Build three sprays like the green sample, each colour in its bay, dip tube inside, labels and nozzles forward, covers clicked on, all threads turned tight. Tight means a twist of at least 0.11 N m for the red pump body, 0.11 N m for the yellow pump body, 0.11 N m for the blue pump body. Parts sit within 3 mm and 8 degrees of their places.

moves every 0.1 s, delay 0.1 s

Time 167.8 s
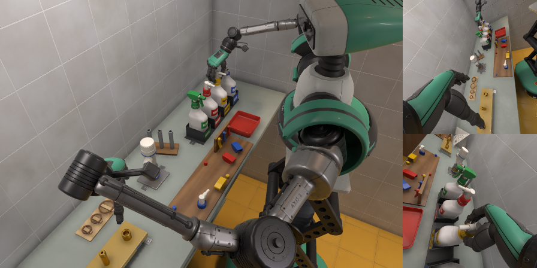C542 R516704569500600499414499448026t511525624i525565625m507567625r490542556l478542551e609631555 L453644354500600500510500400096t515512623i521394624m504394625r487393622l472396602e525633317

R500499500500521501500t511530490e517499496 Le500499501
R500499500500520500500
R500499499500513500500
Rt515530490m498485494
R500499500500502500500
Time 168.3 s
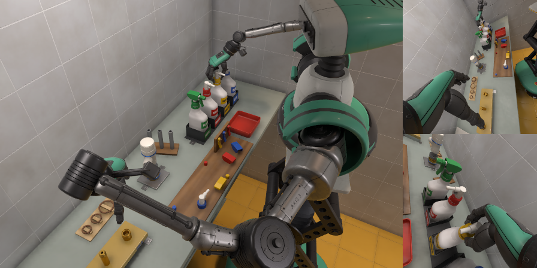C542 R516704569499600499403498476026t508525624i525564625m507568625r490543555l478542551e616630554 L453643354500600500510500400096t515512623i521394624m504394625r487393622l472396602e525633317

Rt518530490
hold
Rt514523493i497490497m499488495
R500500500t504508499i499496499m500496499
Rt499500500i500501500m501500500
Rt499499500i500501500m500501500
R501498500t500499500i500502500m500502500
R501487500t501498500i500502500m500503500
R501475500i500502500
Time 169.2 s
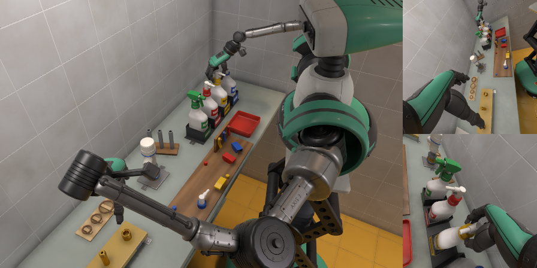C542 R516704569499600499403498476030t507523624i525566625m506569626r490543555l478542551e616630554 L453643354500600500510500400096t515512623i521394624m504394625r487393622l472396602e525633317

R501467500t501498500i500502500m500501500
R500466498500499500500t504500500i499502500m500499500r500499502l500499501
R499471489500493500500t505502500r500498506l501498505
R497477476500486500500t505502500r500498505l500498504
R495485461500480499500t503502500r500499507l501499506
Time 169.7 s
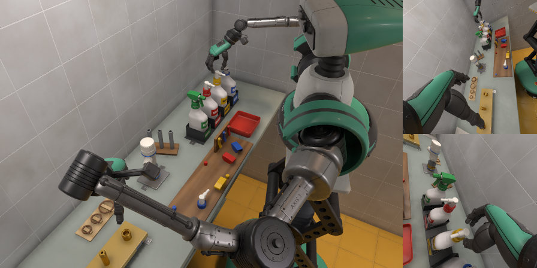C542 R517689567498600499404498473033t511522624i525569625m507571626r490542558l478541552e619629553 L453643354500600500510500400096t515512623i521394624m504394625r487393622l472396602e525633317

R493491451500477499500t502501500r500499505l500499504
R493496447499476500500r500499504l501499504
R493500446499476500500r500500502l500500502
R493503446500476500500r500500501
R493504447500476500500i499500500
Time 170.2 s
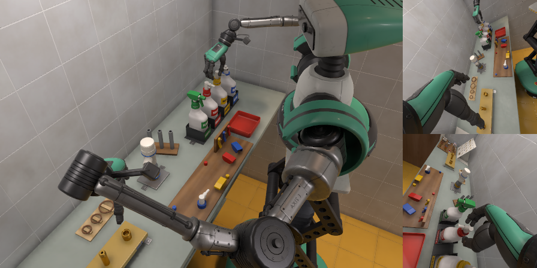C542 R514684546499600499419499441032t514523624i524570625m507570626r490540565l479539559e613629554 L453643354500600500510500400096t515512623i521394624m504394625r487393622l472396602e525633317

R493506447499476500500
R493507446499476500500
R493509447500476500500e464503503
R494510447500476500500e462501501
R493510448500477500500e458500498
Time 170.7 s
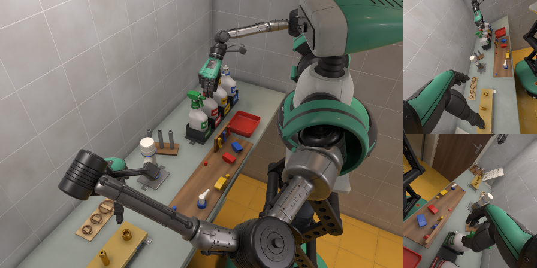C542 R509688514500600499457499410032t514523624i523570625m507570626r490540566l478539559e598631557 L453643354500600500510500400096t515512623i521394624m504394625r487393622l472396602e525633317

R493512448500477500500
R493513448499476500500
R494514448499476500500
R494514449499476500500
R494516449500476500500e450510477
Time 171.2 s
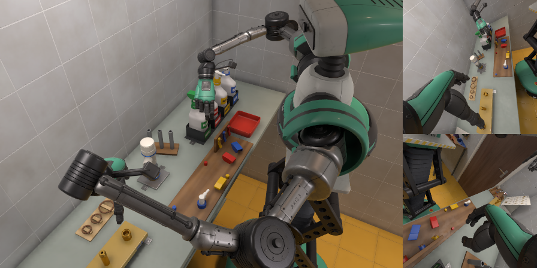C542 R506694486501600499500499400032t514523624i523570625m507570626r490540566l478539559e573633553 L453643354500600500510500400096t515512623i521394624m504394625r487393622l472396602e525633317

R493517449500477501500e450508472
R493518449499478501500e453509468
R494518450499484500500
R494519451500491500500
R494521451
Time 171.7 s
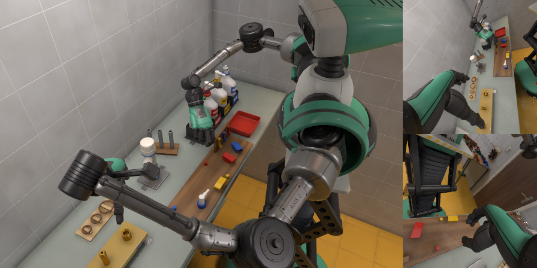C542 R502704459502600498539498408032t514523624i523570625m507570626r490540566l478539559e547639538 L453644354500600500510500400096t515512623i521394624m504394625r487393622l472396602e525634317

R494522451e475512466
R494524453e478512465
R494525454e481514464
R495529456e485517463
R495529461e488518464
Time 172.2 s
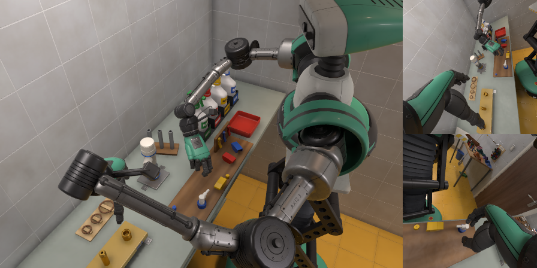C542 R499716433502600499541498409032t514523624i523570625m507570626r490540566l478539559e533646518 L453643354500600500510500400096t515512623i521394624m504394625r487393622l472396602e525633317

R496527471e494516472
R498524482e498514481
R498513493
R500505499
R500500501
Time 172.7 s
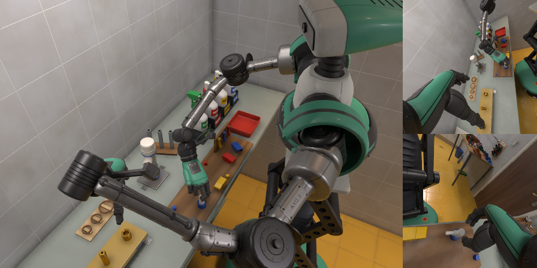C542 R497729420502600499541498409032t514523624i523570625m507570626r490540566l478539560e530654505 L453644354500600500510500400096t515512623i521394624m504394625r487393622l472396602e525633317

hold
R500501500
R500510500
R501519500500500501500
R502524500
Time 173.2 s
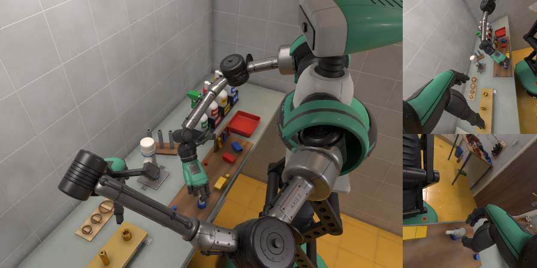C542 R497729420501600498541498409032t514523624i523570625m507570626r490540566l478539560e530655504 L453643354500600500510500400096t515512623i521394624m504394625r487393622l472396602e525633317

R502523501t501502500i500497500m500496500
R501518501t501505500i500495500m500494500
R500511500i500495500m500494500
R500505500t500504500i500495500m500494500
Rt500504500i500495500m500494500
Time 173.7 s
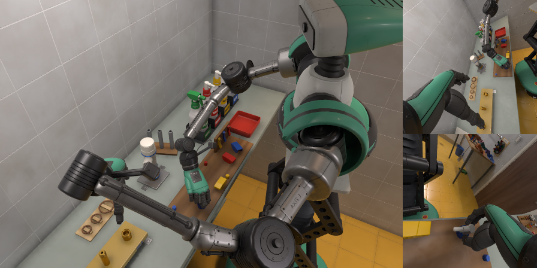C542 R497741420501600498541498409023t515527624i523565625m507565626r490540566l478539559e532661502 L453643354500600500510500400096t515512623i521394624m504394625r487393622l472396602e525633317

Ri500495500m500494499
Rt500504500i500495500m500494499
Rt500501500i500499500m500498500
Rt501509497i500497498m499496498r500500499l501500499
Rt501517494i499493497m499493496r500500497l501500497
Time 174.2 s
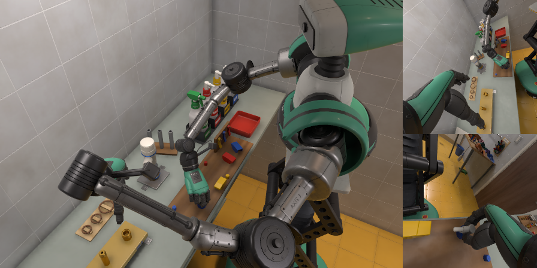C542 R497741420501600498541498409016t515529625i524560626m507559626r490540566l478539559e532661502 L453643354500600500510500400096t515512623i521394624m504394625r487393622l472396602e525633317

Rt502522492i498490496m499490494
Rm500490495r500500497l501500497
Rt501519494r500500497l500500498
R501497500r500500497l500500498
R502487502r500500497l500500498e497490506
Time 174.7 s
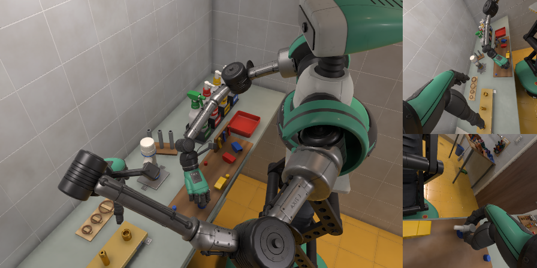C542 R497741420501600498541498409013t516531624i523560625m507558625r490540562l479539556e532661502 L453643354500600500510500400096t515512623i521394624m504394625r487393622l472396602e525633317

R504476506e497484515
R512469517r500501497l500501498e502480530
R520468528e508479540
R524468536e514478545
R525471540t501520493r499501499l500501499e520480546
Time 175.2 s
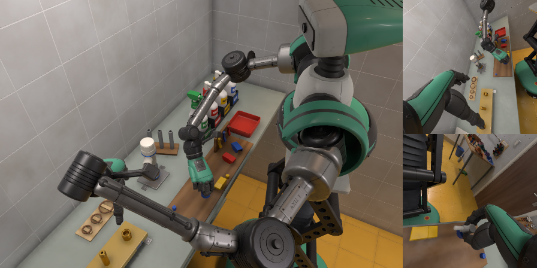C542 R502729426500600498541498409013t516531624i523560625m507558625r490541558l479540553e533653513 L453644354500600501510501400096t515512623i521394624m504394625r487393622l472396602e525633317

R525474543e524482544
R524475544e528482542
R523476545r500501499l500501499e532484539
R521477546e536485537
R520479548e539486533
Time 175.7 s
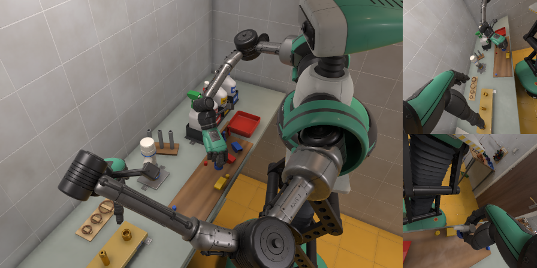C542 R515715449499600498541498409013t516531624i523560625m507558625r490542557l478541552e547643536 L453644354500600501510501400096t515512623i521394624m504394625r487393622l472396602e525633317

R519480548e542488530
R518480549e543486526
R517481550
R516482550
R515483551
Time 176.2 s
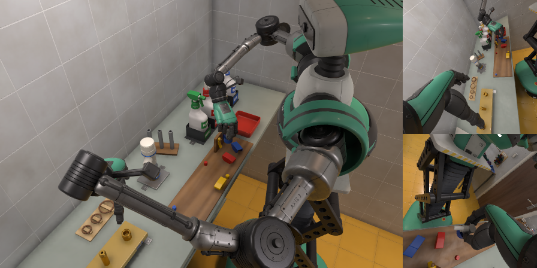C542 R525704474500600498541498409013t516531624i523560625m507559625r490542556l478542551e570636552 L453644354500600500510500400096t515512623i521394624m504394625r487393622l472396602e525634317

R513484552
R512484553
R511485553
R509485553500500499500
R508487553500502499500
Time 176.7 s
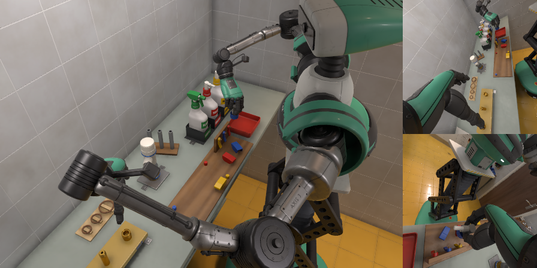C542 R532696501500600498541498409013t516531624i523560625m507559625r490542556l478542551e592632557 L453643354500600501510501400096t515512623i521394624m504394625r487393622l472396602e525634317

R506488551501506499500
R505490546501511499500
R504491541501516500500
R503493538501518500500
R502493537500519499500
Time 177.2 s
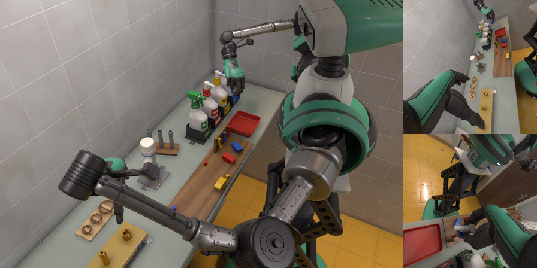C542 R535690526500600498527498404013t516531624i523560625m507559625r490542556l478542551e607630556 L453643354500600500510500400096t515512623i521394624m504394625r487393622l472396602e525634317

R502493537500519499500
R501494538501519500500
R500494544501522500500
R499494549500525500500e509503497 Le500500501
R497495552500526500500
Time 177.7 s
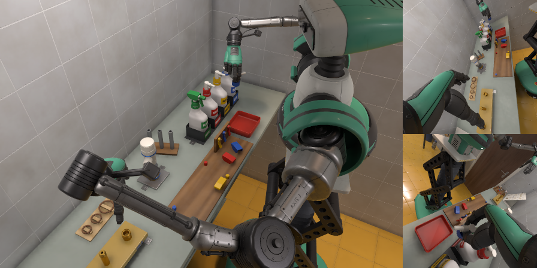C542 R536686547500600498490498401013t516531624i523560625m507559625r490542556l478542551e615629554 L453643354500600500510500400096t515512623i521394624m504394625r487393622l472396602e525634317

R495496554501527500500
R494499555501528500500
R493500554501528500500
R491504552501527500500
R489508548501525500500
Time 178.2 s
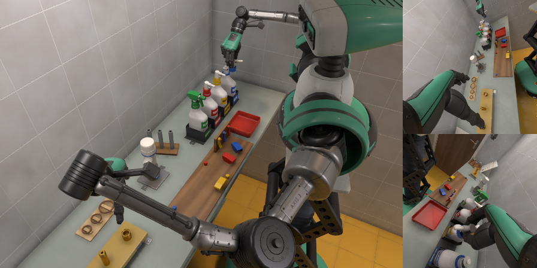C542 R534685575499600498443498418013t516531624i523560625m507558625r490542556l478542551e615630554 L453643354500600500510500400096t515512623i521394624m504394625r487393622l472396602e525634317

R491514537501521500500
R493516524501516500500t500520493m499491496r500501499
R496511511501509500500
hold
R500501499
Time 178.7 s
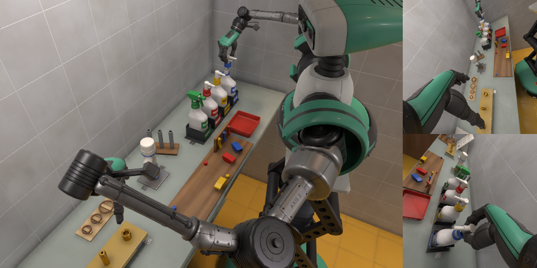C542 R530691592499600499419499441013t515531624i523560625m506559625r490543556l478542551e609630555 L453643354500600500510500400096t515512623i521394624m504394625r487393622l472396602e525634317

hold
hold
hold
hold
hold
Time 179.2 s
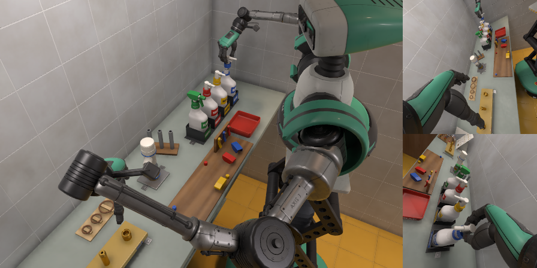C542 R530691592499600499419499441013t515531624i523560625m506559625r490543555l478542551e610630555 L453643354500600500510500400096t515512623i521394624m504394625r487393622l472396602e525634317

hold
hold
R497499500
R495499499501501500500
R495504499
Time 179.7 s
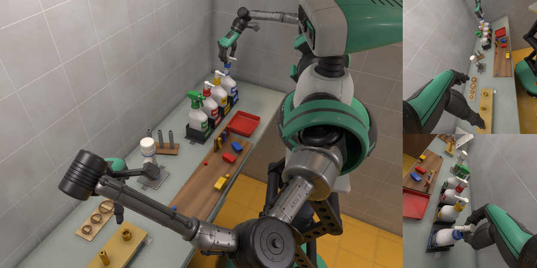C542 R530691592499600499419499441013t515531624i523560625m506559625r490543555l478542551e609630555 L453643354500600500510500400096t515512623i521394624m504394625r487393622l472396602e525634317

R498510500
R500512500
R500511500
R500508500
R500506500
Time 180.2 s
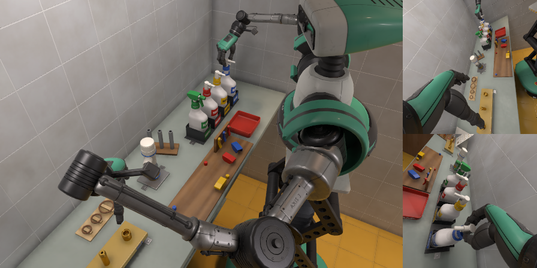C542 R529695592499600500418499442013t515532624i523560625m506559625r490543555l478542551e608631556 L453643354500600500510500400096t515512623i521394624m504394625r487393622l472396602e525634317

hold
hold
R500501500500507500500t501519494m500492497
R500501500500515500500t501517494i499491497
R501501499500519500500t502516495m500493497
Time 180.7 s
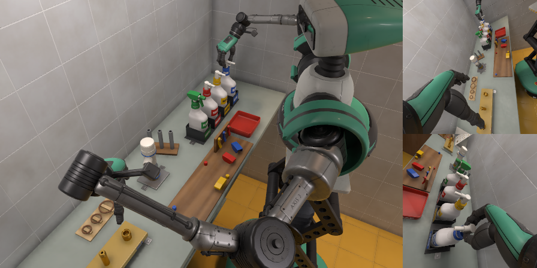C542 R528697592499600500416499445013t514532624i523560625m506559625r490543555l478542551e609631555 L453644354500600500510500400096t515512623i521394624m504394625r487393622l472396602e525634317

R501501500500518500500t502512497i499494498m500495498
R501501500500512500500t501504499i499498499m500498499
R500501500t501500500i499501500m499500500
Rt501499500i500502500m500501500
Rt501499500i500503500m500502500
